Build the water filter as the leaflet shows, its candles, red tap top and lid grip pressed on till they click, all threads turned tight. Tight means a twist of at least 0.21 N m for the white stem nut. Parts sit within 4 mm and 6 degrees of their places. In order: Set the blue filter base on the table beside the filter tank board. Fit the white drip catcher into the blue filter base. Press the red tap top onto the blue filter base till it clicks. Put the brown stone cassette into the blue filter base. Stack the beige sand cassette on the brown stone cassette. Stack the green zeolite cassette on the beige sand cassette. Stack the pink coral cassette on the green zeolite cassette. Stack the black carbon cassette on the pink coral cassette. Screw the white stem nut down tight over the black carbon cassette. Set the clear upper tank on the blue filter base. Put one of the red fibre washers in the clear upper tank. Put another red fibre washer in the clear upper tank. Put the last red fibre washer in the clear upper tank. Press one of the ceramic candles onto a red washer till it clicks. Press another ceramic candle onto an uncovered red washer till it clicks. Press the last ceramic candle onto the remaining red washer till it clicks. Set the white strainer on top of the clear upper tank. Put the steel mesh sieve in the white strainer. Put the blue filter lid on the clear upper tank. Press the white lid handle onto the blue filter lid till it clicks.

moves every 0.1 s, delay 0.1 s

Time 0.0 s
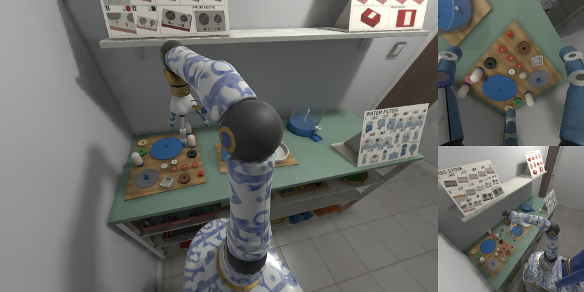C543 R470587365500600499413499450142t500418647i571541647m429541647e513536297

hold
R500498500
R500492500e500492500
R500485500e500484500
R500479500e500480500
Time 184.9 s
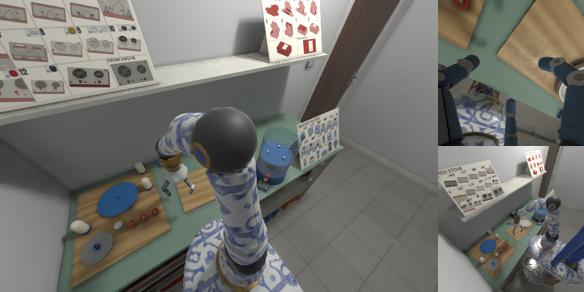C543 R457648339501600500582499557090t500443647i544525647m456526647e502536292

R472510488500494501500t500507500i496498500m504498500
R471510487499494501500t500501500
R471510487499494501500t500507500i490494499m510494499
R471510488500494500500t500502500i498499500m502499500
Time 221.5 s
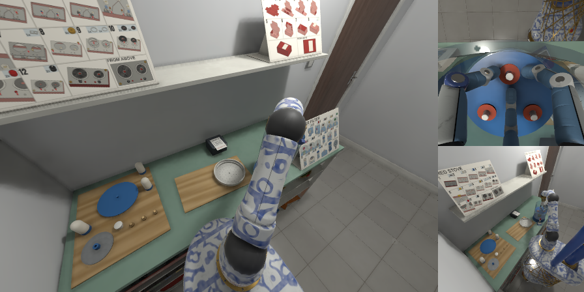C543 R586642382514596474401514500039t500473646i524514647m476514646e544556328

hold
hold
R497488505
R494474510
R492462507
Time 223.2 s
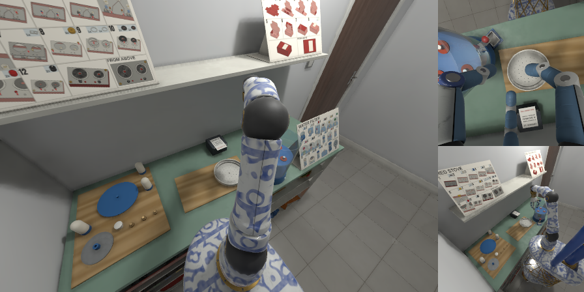C543 R536617380508596474404514523049t500467646i528516647m472517646e524543316

R450518494500506501500
R450518494500507501500
R451517494500507501500
R451517494500507501500
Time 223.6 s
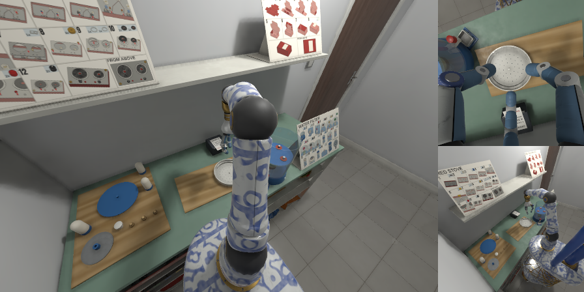C543 R511626376505596473407514533050t500467646i529516647m471517646e517543316

R450517494500507501500
R449516494500507501500e490504506
R449515494500507501500
R449514494500507501500
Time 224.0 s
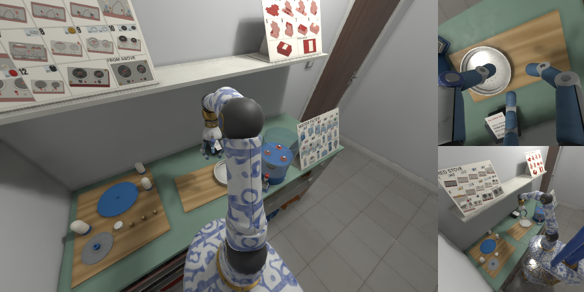C543 R491633374502596472410514542050t500467646i529516647m471517646e513544318

R449512494500507501500
R448512494500507501500
R449512494500507501500
R449513494500507501500
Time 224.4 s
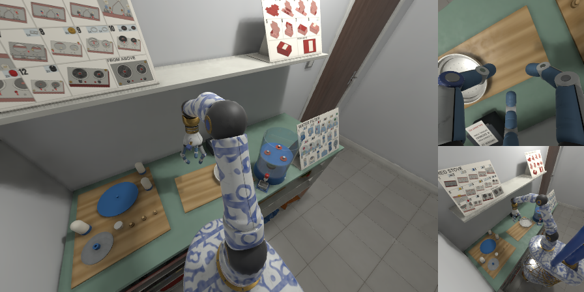C543 R468639371500596472415515551050t500467646i529516647m471517646e505548322

R449513494500507501500
R450513494500507501500
R449513494500507501500
R448513494500507502500
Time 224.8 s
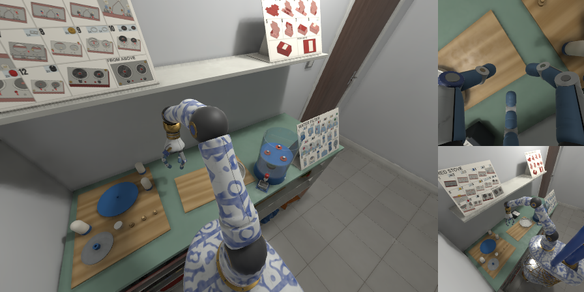C543 R445645368496596471422515560050t500467646i529516647m471517646e495554326

R449512494500507502500
R450512494500507501500
R448513494500507501500
R448513494500507501500
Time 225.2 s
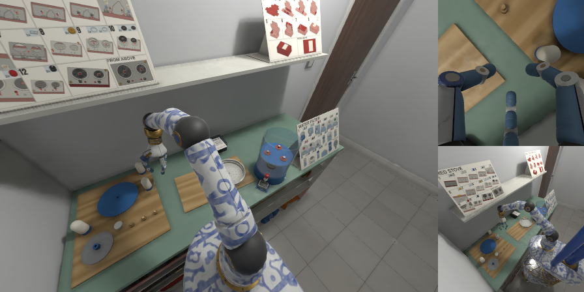C543 R419651365493595471429516569050t500467646i529516647m471517646e479565330

R451512495500506501500
R461510496500505501500
R472507498500504501500
R486503499
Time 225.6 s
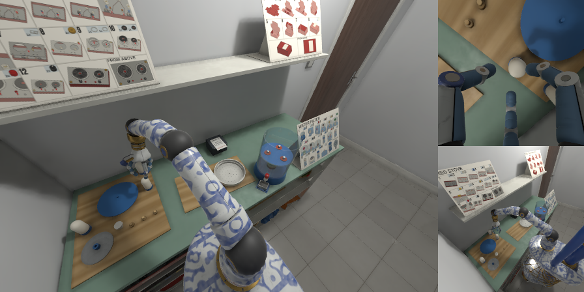C543 R401656363490595471435516574050t500467646i529516647m471517646e468577330

hold
hold
hold
R500512501
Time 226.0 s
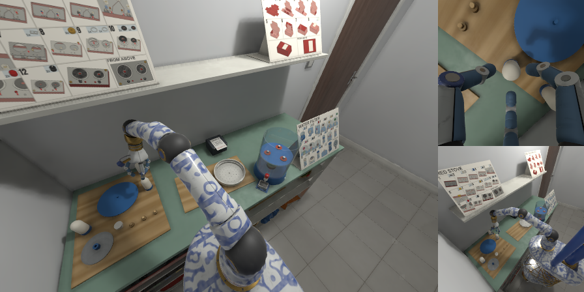C543 R400656363490595471435516574050t500467646i529516647m471517646e468578330

R500525502
R500531502
R500530500
R500523500
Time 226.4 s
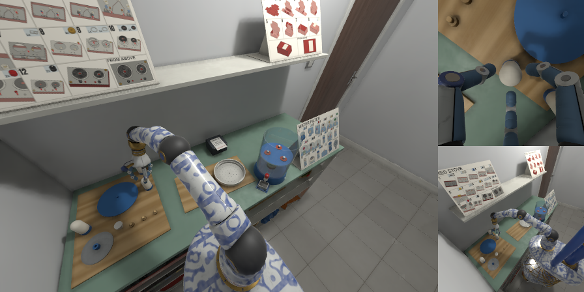C543 R400668363490595471435516574050t500467646i529516647m471517646e466583332

R500516500
R500509500
hold
hold
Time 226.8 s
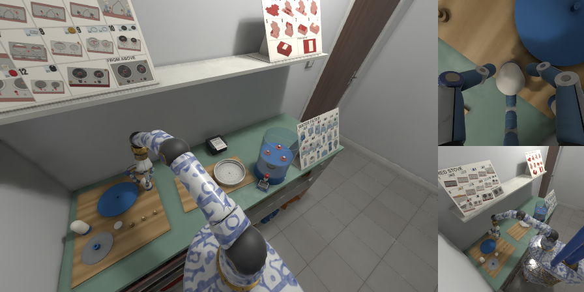C543 R400673363490595471435516574050t500467646i529516647m471517646e466585333

Rt500502500i497499500m502499500
Rt500507500i492496500m507496500
Rt500511500i489494500m510494500
Rt500511500i489494500m510494500
Rt500501499i497499498m502499499
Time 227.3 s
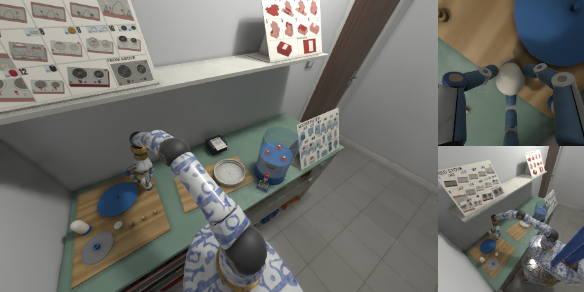C543 R400673363490595471435516574038t500472647i523513647m476514647e466585333

Rt500506497i491495495m508495496
Rt500511494i485491491m515491492
Rt500514494i483490491m517490491
hold
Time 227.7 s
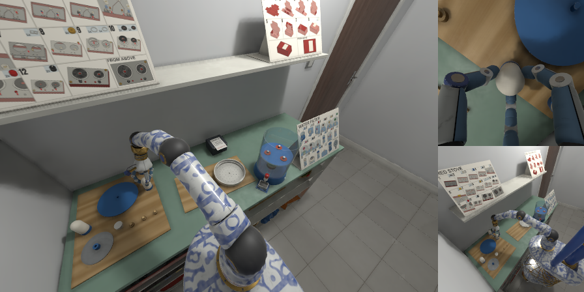C543 R400673363490595471435516574036t500473646i522513646m477513646e466585333

hold
R500485500
R503471500
R519470502500498500500
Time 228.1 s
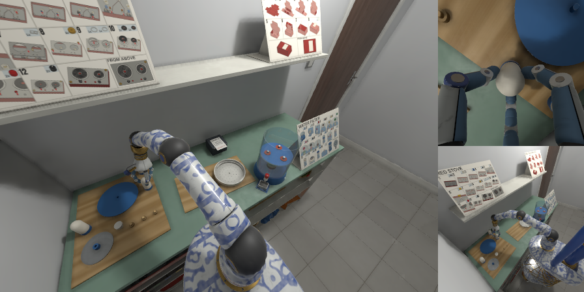C543 R400668363489595471435515575036t500473646i521513646m477513646e467581332

R536474504500495500500
R546479506501494500500
R549482506501493499500
R550483506500493499500i485490492
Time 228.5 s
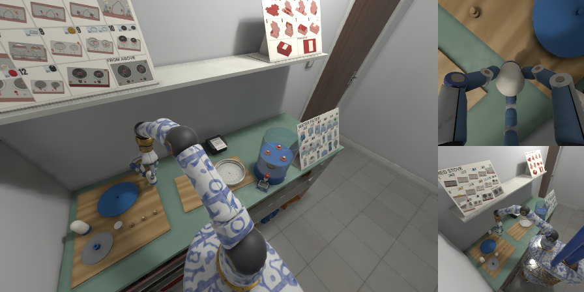C543 R413659365491595472431514571036t500473646i521513646m477513646e476570331

R550483506500493499500
R550483505500493499500
R550483505500493499500
R550483506500493499500
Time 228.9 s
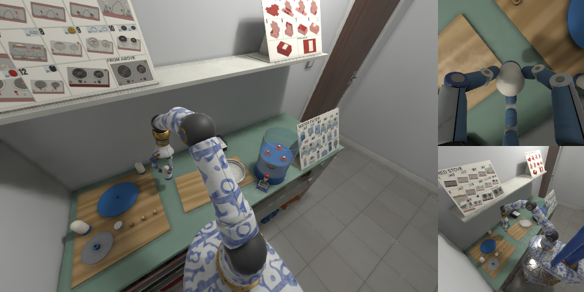C543 R435652367494596472424514564036t500473646i522513646m478513646e488559329

R550483506500493499500
R551483506499493499500
R550483506499493499500
R550483506500493499500
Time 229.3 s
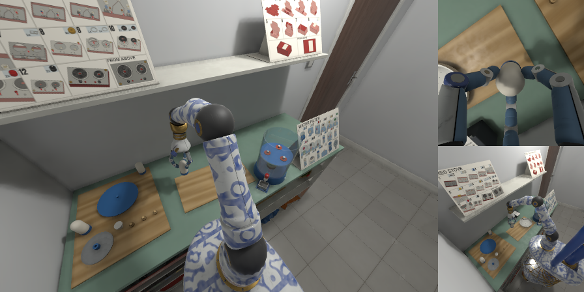C543 R457644370497596472418513555036t500473646i522513646m478513646e500551325

R550483505500493499500
R550483506500494499500
R550483506500494499500
R549483506499493499500
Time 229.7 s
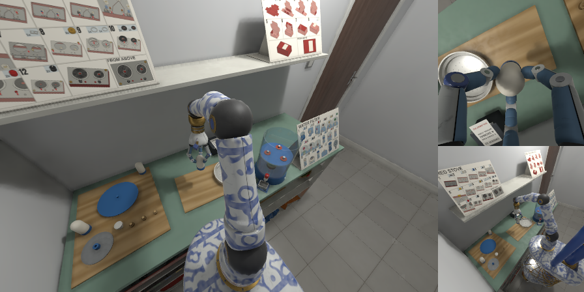C543 R482636373500596472412513546036t500473646i522513646m478513646e511545319

R549483506499493499500
R548481506500493499500
R548477505500493499500
R546474505499494499500
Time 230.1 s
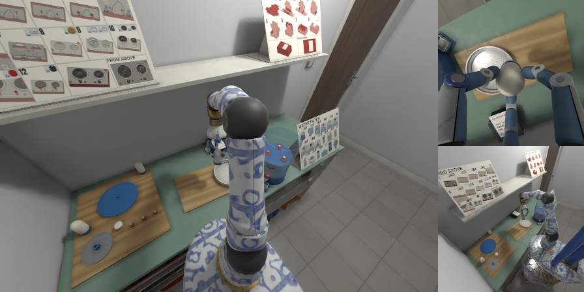C543 R504628375503596472408513536036t500473646i522513646m478513646e517543315

R545473505499494499500i485489493m515489492
R543471506500494499500
R543470505500494499500
R543471505499494499500
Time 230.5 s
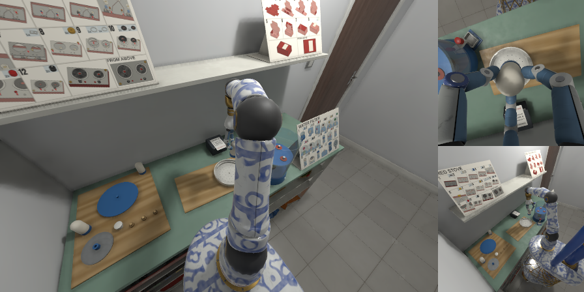C543 R524615378506596473405514528036t500473646i522512646m477513646e522542314

R543472505499494499500
R543471505499495499500
R543472505500495499500
R545475505500494499500
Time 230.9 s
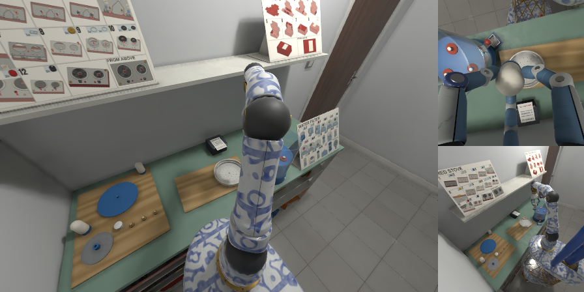C543 R541604380508596472403514520036t500473646i522512646m478513646e526543316

R547480505499493499500
R549492506499493499500
R548506506499494499500
R541523505499495499500
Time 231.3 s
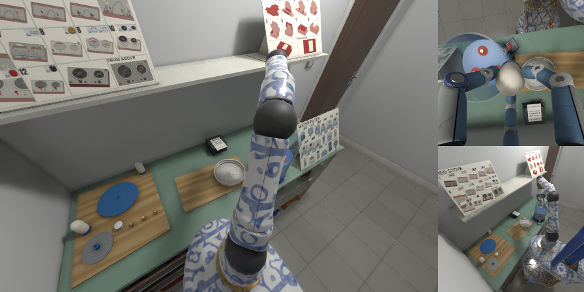C543 R565596382512596473402515509036t500473646i522512646m478513646e535549323

R534536504499495499500
R529542504500495499500
R526541504500496499500
R520534502
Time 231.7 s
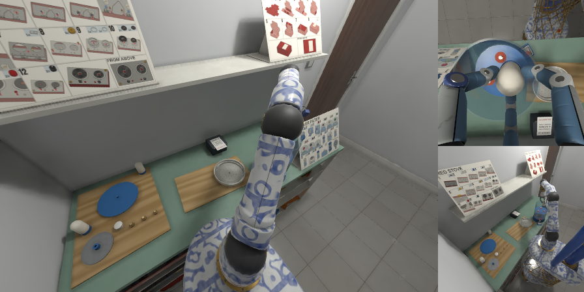C543 R580612384514595472401515502036t500473646i522512646m477513646e541554326

R514525502501498500500
R507513501
hold
R499499500500500499500
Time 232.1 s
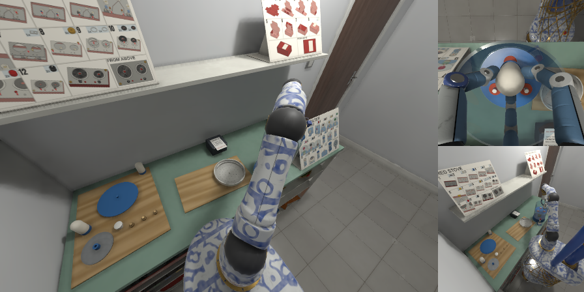C543 R585621385514595473401515500036t500473646i522512646m477513646e543555327

R499499500
R500501499t500516493i482488491m518488490
R502508495502500501500t500521491i477485487m524485486
R504514491503500502500t500522490i476485486m524484485
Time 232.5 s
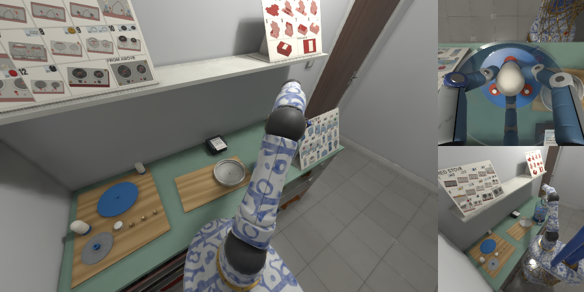C543 R585622384515595473401515500036t500473646i522512646m478513646e543554326

R503513493
R501510497501500501500
R500508500i476484486
R500508500
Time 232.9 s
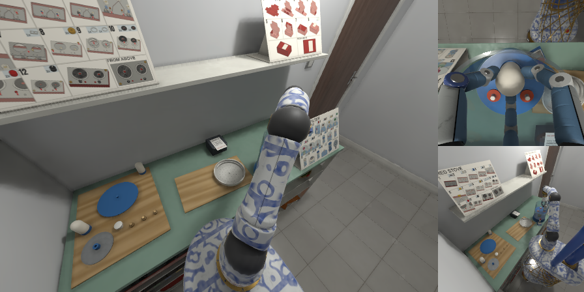C543 R586627382513596476401513500035t500473646i522512646m478513645e543553324

R500508500
R499507500
R499505500
hold
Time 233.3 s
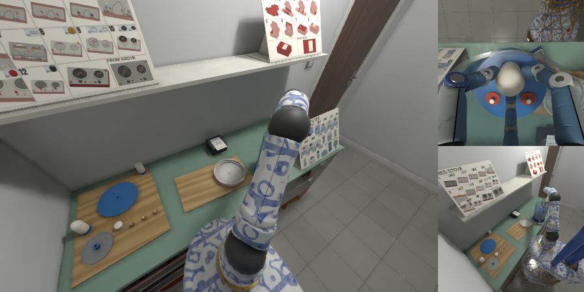C543 R586630382513596476401514500035t500473646i522512646m478512645e544553325

hold
hold
R499504500
R499507500
R500508501
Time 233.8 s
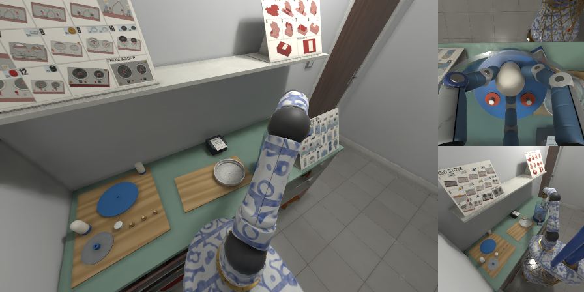C543 R586631382514596476401514500035t500473646i522511646m478512645e544553325

R500510501
R500512500
R499512500t500521491i473487485m524486487
R499509500
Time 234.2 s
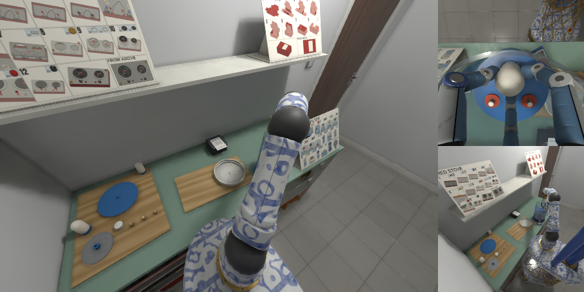C543 R586632382514596476401514500035t500472646i522510645m479512644e544554326

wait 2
R500505500t500511496i486493494m513493495
R500501500t500501500i499500500m501500500
R500500500t500499500i501500500m499500500
Rt500499500i501500500m499500500
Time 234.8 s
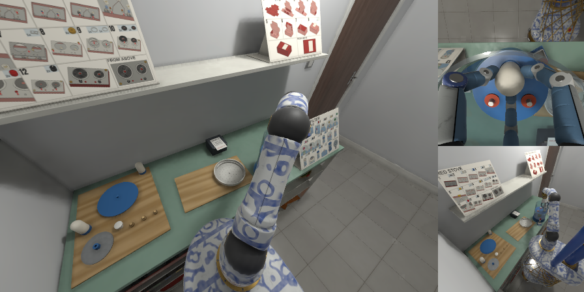C543 R586632382513596476401514500037t500471646i523511646m478513645e544554325

Rt500499500m499500500
hold
R500499500t500498500i501501500m498501500
R500488500t500498499
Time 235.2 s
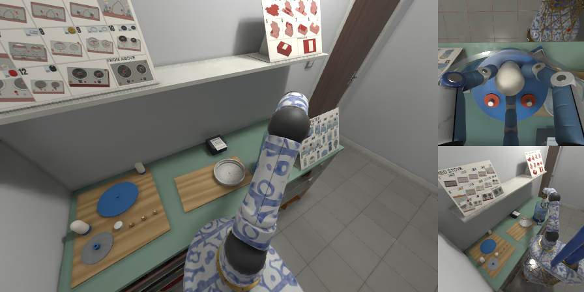C543 R586632382513596475401513500040t500469646i524512646m477513645e544554325

R499475500i501501499
R494466503500501500500t500501500
R486463506500502500500t500500501i503503500m498501500
R471472499501505500500i503503501m497502501
